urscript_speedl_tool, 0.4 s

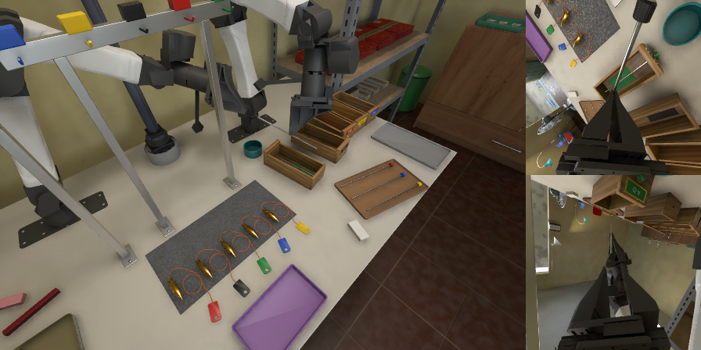R -62 344 546, 96 22 -20, 9 40 91, 24. L 68 388 512, -4 91 -41, 7 42 91, 3. Camera 1301, -1 74 67, 100 2 0

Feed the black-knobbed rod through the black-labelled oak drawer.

speedl(in_tool([-0.001, -0.006, 0.027, -0.01, 0.00, -0.01]), a=5) # right
rq_move(172) # right
speedl(in_tool([0.000, 0.000, 0.000, 0.00, 0.00, 0.00]), a=5) # left
rq_move(255) # left
